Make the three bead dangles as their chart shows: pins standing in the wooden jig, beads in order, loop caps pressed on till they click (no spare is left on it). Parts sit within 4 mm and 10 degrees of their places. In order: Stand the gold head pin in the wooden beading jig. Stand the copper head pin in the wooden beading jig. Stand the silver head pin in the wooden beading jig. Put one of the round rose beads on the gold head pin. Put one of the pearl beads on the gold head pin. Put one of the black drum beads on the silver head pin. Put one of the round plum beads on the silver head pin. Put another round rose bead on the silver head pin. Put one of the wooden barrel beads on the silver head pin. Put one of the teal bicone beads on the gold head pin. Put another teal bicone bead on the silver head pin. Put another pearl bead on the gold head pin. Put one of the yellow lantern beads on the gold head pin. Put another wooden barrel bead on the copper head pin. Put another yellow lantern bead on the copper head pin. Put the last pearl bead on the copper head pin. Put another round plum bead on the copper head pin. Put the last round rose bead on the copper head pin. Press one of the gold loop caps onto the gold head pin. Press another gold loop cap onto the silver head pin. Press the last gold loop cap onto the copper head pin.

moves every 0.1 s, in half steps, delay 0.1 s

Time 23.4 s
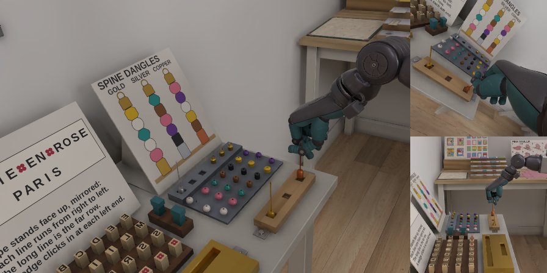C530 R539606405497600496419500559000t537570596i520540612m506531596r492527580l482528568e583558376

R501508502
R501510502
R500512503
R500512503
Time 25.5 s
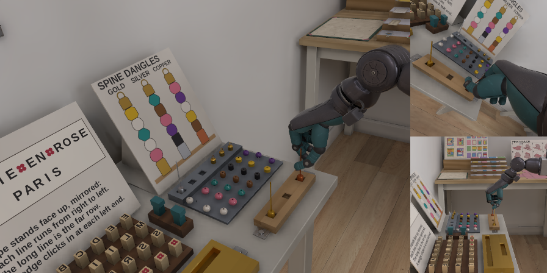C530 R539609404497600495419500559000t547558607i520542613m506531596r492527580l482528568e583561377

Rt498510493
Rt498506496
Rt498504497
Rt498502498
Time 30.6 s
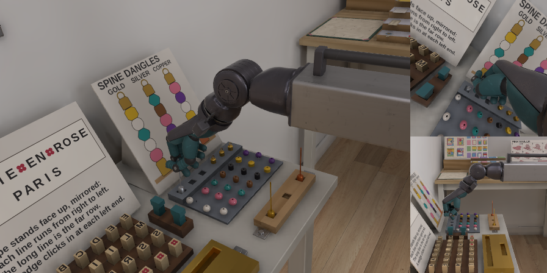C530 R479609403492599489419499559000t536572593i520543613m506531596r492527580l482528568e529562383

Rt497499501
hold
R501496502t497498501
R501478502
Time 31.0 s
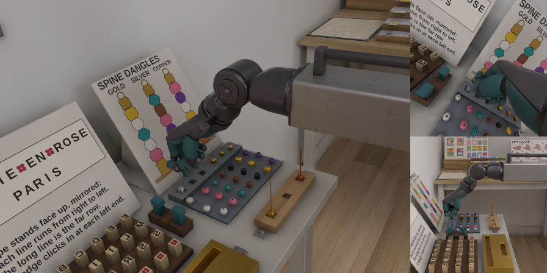C530 R479609403492599489419499559000t535571594i519543613m506531596r492527580l482528568e529561383

R501458502
R503446500
R510446500500498500500
R523460498500488500500
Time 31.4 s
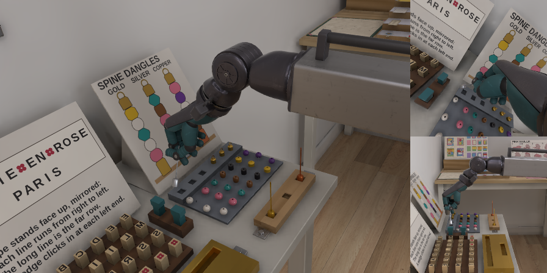C530 R480599403492599490419499558000t534570594i519544614m506531596r492527580l482528568e530553383

R536476495502478499500
R550490493503470500500
R560496493503466500500
R564498492503464500500
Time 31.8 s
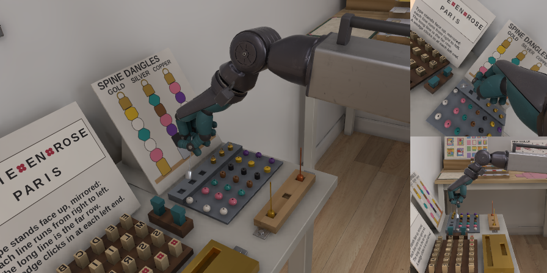C530 R489596401494599491409498541000t534570594i519544614m506531596r492527580l482528568e540551385

R566498491503462498500
R566498491503462498500
R566498491503462498500
R566500491502462499500
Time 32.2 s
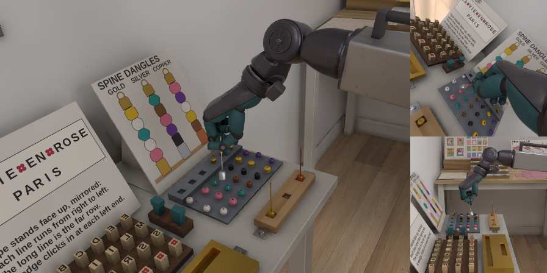C530 R503596399497600493401498516000t534570594i519544614m506531596r492527580l482528568e552551387

R567500490502462499500
R566500491503464498500
R566500491503462498500
R566500491503462498500
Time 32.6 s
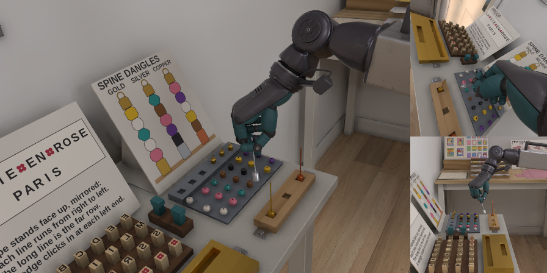C530 R517596397499600495401499488000t534570594i519544614m506531596r492527580l482528568e563550390

R561502492503466498500
R548512494500474497500
R532524496499482498500
R516538501499490498500
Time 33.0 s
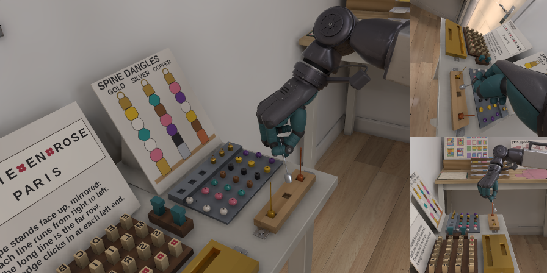C530 R527598395501600497405500469000t534570594i519544614m506531596r492527580l482528568e569552392

R507542502
R501528502
R501512502
hold
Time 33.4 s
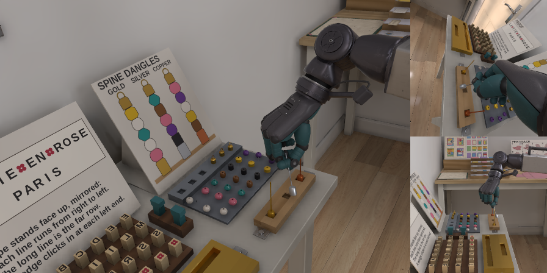C530 R527604395501600497405500467000t534570594i519544614m506531596r492527580l482528568e570557392

hold
R500498500503500500500
R500498500507500502500
R501500502508500504500
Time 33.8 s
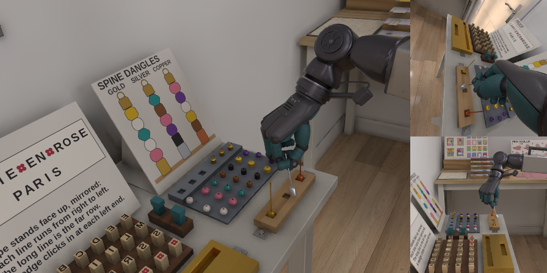C530 R527604395501600498405501467000t534570594i519544614m506531596r492527580l482528568e569557392

R501500502505500504500
R501500502505500504500
R501500502508500504500
R501500502508500504500
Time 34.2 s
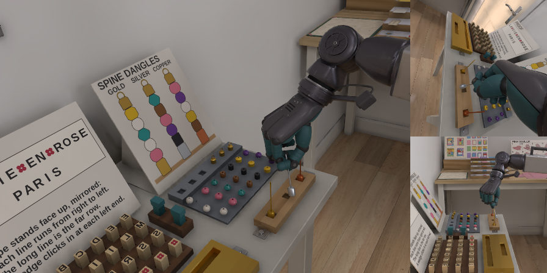C530 R527604395498600504405499467000t534570594i519544614m506531596r492527580l482528568e571557389

R500500500507500502500
R500500500505500504500
R500500500505500504500
R501500502508500504500
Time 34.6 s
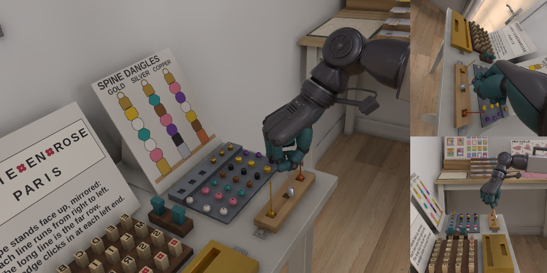C530 R527604395496600508405499467000t534570594i519544614m506531596r492527580l482528568e572557387

R501500502508500504500
R500500500505500504500
R498500501505500504500
R500500500507500502500
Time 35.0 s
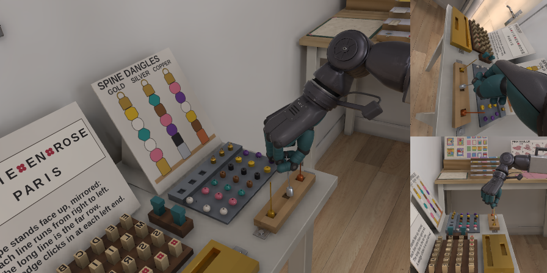C530 R527604395493599513405498467000t534570594i519544614m506531596r492527580l482528568e573558385

R501500502507500502500
R501500502508500504500
R501500502506500505500
R501500502505500504500
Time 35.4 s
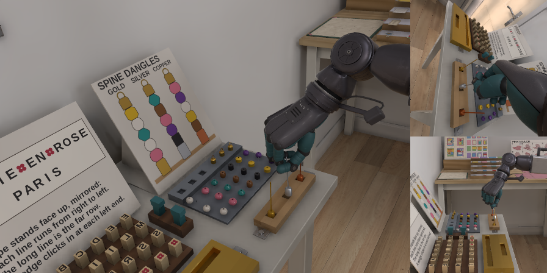C530 R527605395491598518406497467000t534570594i519544614m506531596r492527580l482528568e574558382

R501500502507500502500
R501502502507500502500
R501502502505500504500
R501502502504500502500
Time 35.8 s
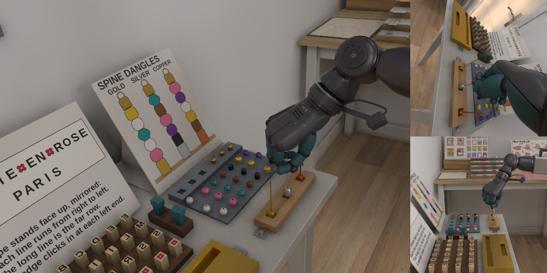C530 R527605395488597523406497467000t534570594i519544614m506531596r492527580l482528568e576559380

R500504500
R498508501501500502500
R500510503
R502512503
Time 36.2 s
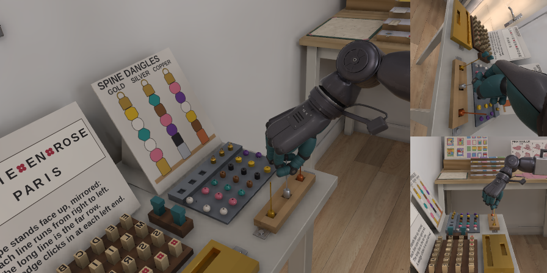C530 R526606395488596524406496467000t534570594i519544614m506531596r492527580l482528568e576560379

R501510502
R501506502
hold
hold
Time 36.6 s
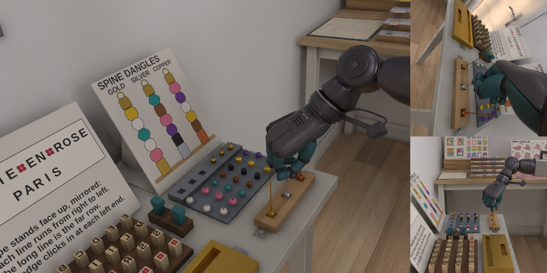C530 R526608395488596524406496467000t534570594i519544614m506531596r492527580l482528568e576561379

hold
Rt502500500
Rt503500499
Rt503500499
hold
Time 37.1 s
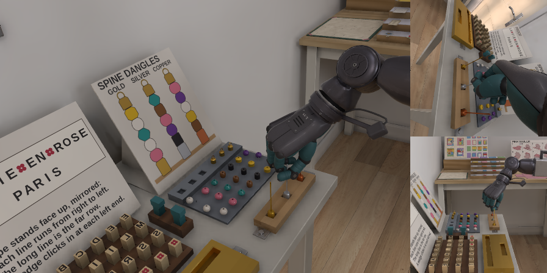C530 R526608395488596524406496467000t537570593i519543613m506531596r492527580l482528568e576561379

hold
Rt499501501
Rt503502501
hold
Rt503501500
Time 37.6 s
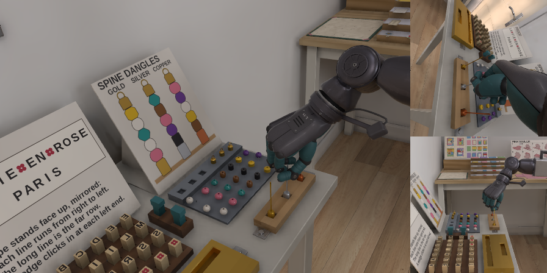C530 R526608395488596524406496467000t537570594i520543613m506531596r492527580l482528568e576561379

Rt502500500
Rt502500500
Rt502500500
Rt502500500
Rt502500500
hold
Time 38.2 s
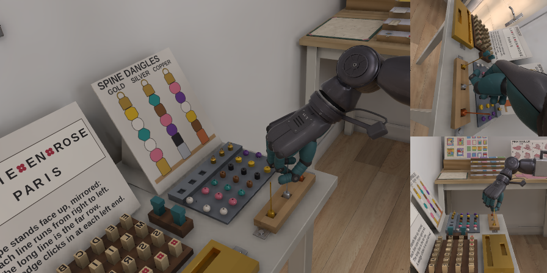C530 R526608395488596524406496467000t543571594i520543613m506531596r492527580l482528568e576561379

Rt501500500
hold
Rt501500500
R499488506
R499474508
R500458507
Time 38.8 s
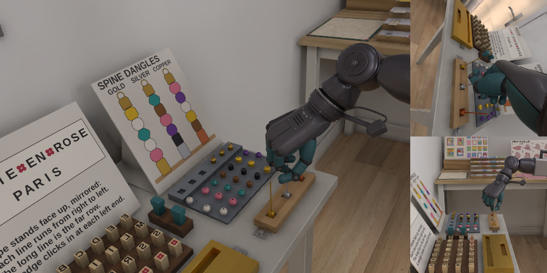C530 R526605396488596524406496467000t545571594i520543613m506531596r492527580l482528568e576559380

R501448504
R500446503
R501454502
R501472502
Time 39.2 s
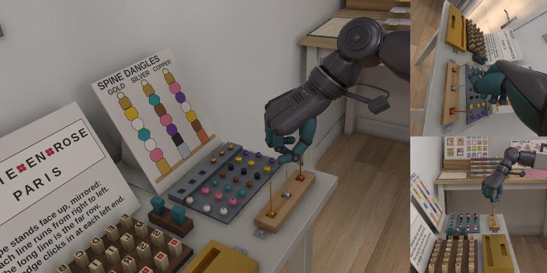C530 R526595396488596524406496467000t545571594i520543613m506531596r492527580l482528568e575551380

hold
hold
hold
R476504498495506496500t486463525i495527510m500505491r499505498l500504503
R451508494488512494500t470446528i495525510
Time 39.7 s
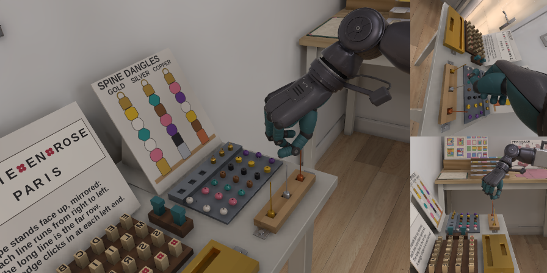C530 R526594396488596524406496467000t545570595i519543613m506532595r492527580l482528568e574550380

R437520492481516492500t471456522
R437530492478518491500t481478507i500503501
R438540494477520489500t494494501i500499500
R441544494477520489500t498499500
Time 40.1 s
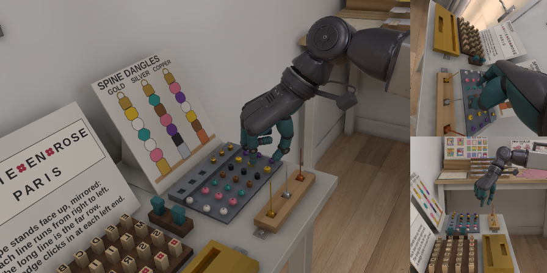C530 R513599393497599512402499479014t516522622i515567623m506536587r491532578l481532571e559553382

R446546495478518491500t500503500
R455546496481516492500t500505500
R469542498486512495500t500506500
R484536499493506498500t500502500i500498500
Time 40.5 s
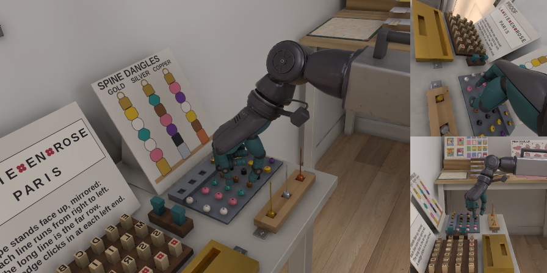C530 R503608392505600497400505492011t515525622i515566623m506536587r491532578l481532571e547560385

R494522499t500506498i501493499m500499499r500499498l501500499
R500508500t500502500i500499500m501500500r500500499l501501500
Rt500502500i500502500m500500501
Rm500500501
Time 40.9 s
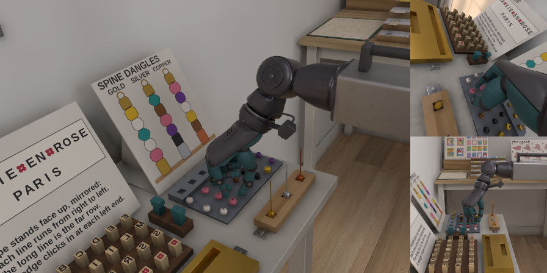C530 R501612391505600495400505493005t515530622i516563622m507536586r491531578l482532570e546563385

hold
hold
R501512502
R500526500
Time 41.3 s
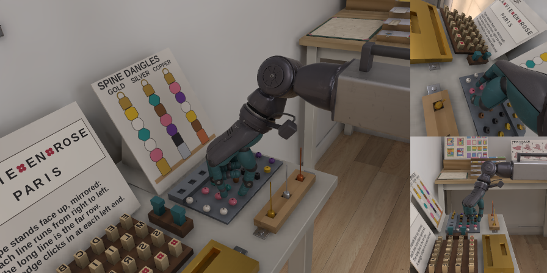C530 R501613391505600495400505493006t515529622i515565623m506536587r491532578l482532570e546563385

R500526500
R501518502
hold
hold
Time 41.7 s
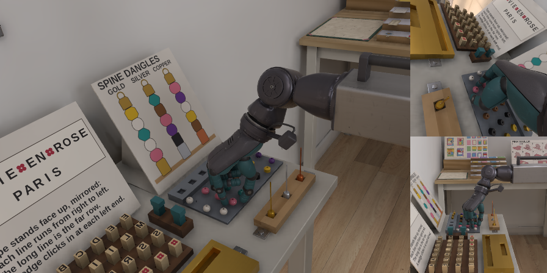C530 R501617391505600495400505493006t515529622i516565623m506536587r491532578l482532570e546567385

Rt500502500
R501502502t500506500i500497500
hold
Rt499505500i500496500
Rt500504500i501495499
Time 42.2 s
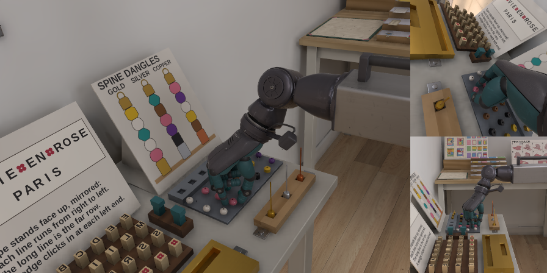C530 R501617391505600495400505493000t515534622i516563622m506536587r491532578l482532570e546567385

Rt500504500i500499500
Rt500505500i500501500
Rt500503498m500500499
Rt500507497i501494499m500499497r500499497l501499498
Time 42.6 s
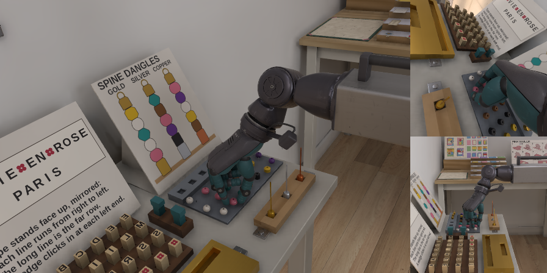C530 R501617391505600495400505493000t515536623i516564623m506536587r491532578l482532570e546567385

Rt500508496m500498496r500499496l502499496
Ri501491498m500498496r500499496
Rt501508498m500498496r500499496l502500496
Rm500498496r500499496l501499496
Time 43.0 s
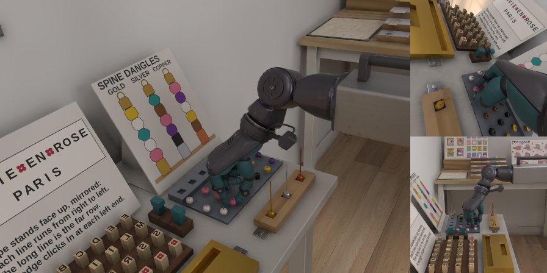C530 R501617391505600495400505493000t515538621i516563622m506534583r491531574l483531566e546567385

Rm500498496r500499496l501499496
Rm501499496r500499496l501499496
Rm501499496r500499496l501500497
R501496502m500499496r500499496
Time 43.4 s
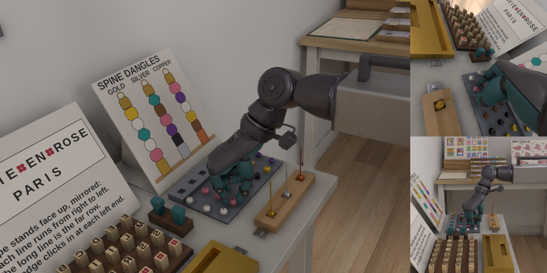C530 R501617391505600495400505493000t515538622i516563622m507533579r491529570l483530560e546567385

R501488502m500499496r500499496l500501498
R503470500t502508497m500499496r500500496
R509452498
R523434491m500500497r500500497
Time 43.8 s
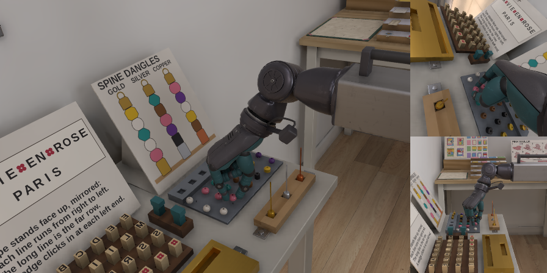C530 R502611391505600495400505493000t515538622i516563622m507532575r492529567l483531558e547562385

R538422481
R553422473
R559432469m500500498r500501497
R556460471
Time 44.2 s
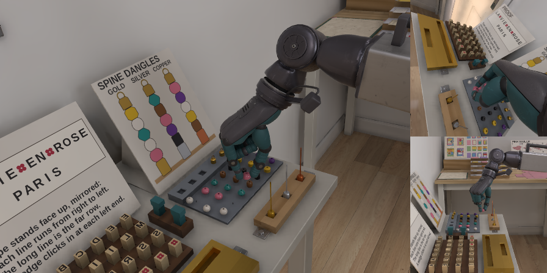C530 R510598386505600496400505493000t515538622i516563622m507532573r492529566l483531558e554552381

R549484476
R529498489
R510500497
hold
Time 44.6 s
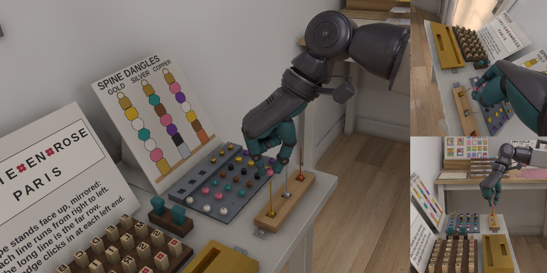C530 R518594382505600496400505493000t515538622i516563622m507532572r492529565l483531558e563548376

hold
R503500498
R506502491
R506502485
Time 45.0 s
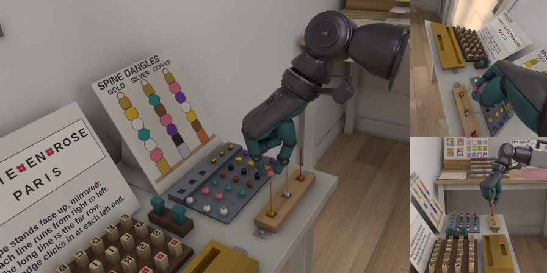C530 R518594381505600495400505493000t515538622i516563622m507532572r492529565l483531558e563548375

R505502486498500501500
R501504494
R497508502
R496510505
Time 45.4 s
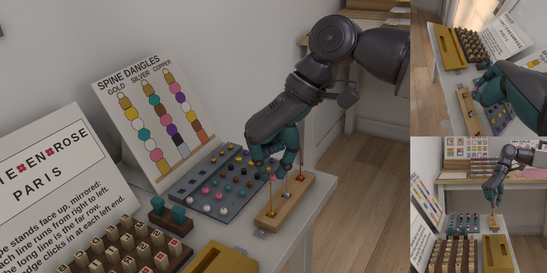C530 R519595379505600495400504493000t515538622i516563622m507532572r492529565l483531558e564549373

R496510505
R500510503t502507498
R501512502
R503526500
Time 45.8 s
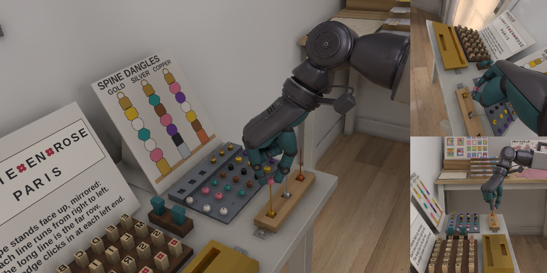C530 R518598379505600495400504493000t516537622i516563622m507532572r492529565l483531558e563551374

R501540502
R501546502
R502546503
R502544503
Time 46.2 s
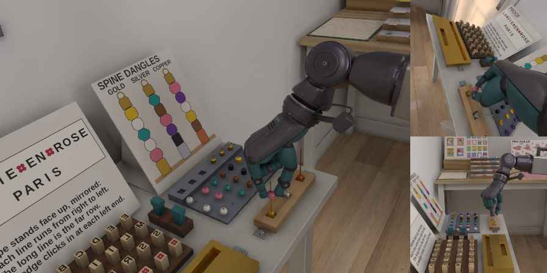C530 R518607379505600495400504493000t516537622i516562622m507532572r492529565l483531558e563558373

R501538502
R501522502
R501508502
hold
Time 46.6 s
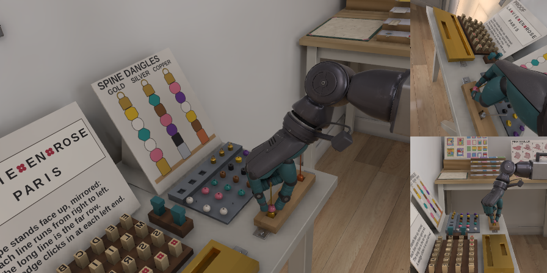C530 R518612379505600495400504493000t516537622i516562622m507532572r492529565l483531558e563563373

hold
R501500502t501504499i501496500r500500499
R501502502t501500500i500499500r500500499l499500500
Rt500499500i500501500r499500500l499500500
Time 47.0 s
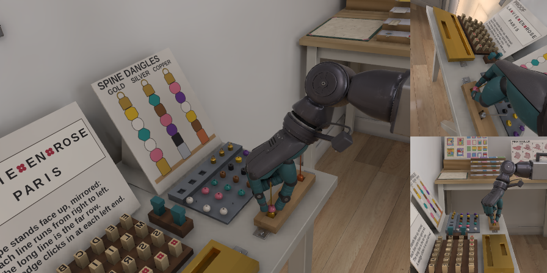C530 R518612379505600495400504493000t516537622i516563622m507532572r492529565l482531557e563563373

Rr499500500l501500500
Rt500499500i500501500r501500500l501500500
R502498503t500499500i500501500r501500500
R502494503t500495500i500506500m500500501r500500501l500500501
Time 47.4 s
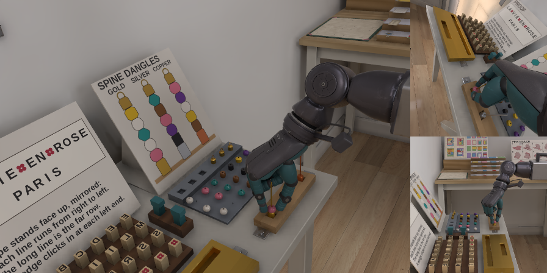C530 R518612379505600495400504493000t516535622i516564623m507532572r493529565l482531557e564563373

R501486502t500491499i500508500m500501507r499500506l500500506
R501470502t499491499i499507500r499501507l500500509
R500454503r499501506l500500505
R500438503m500500506r500502505l501500505
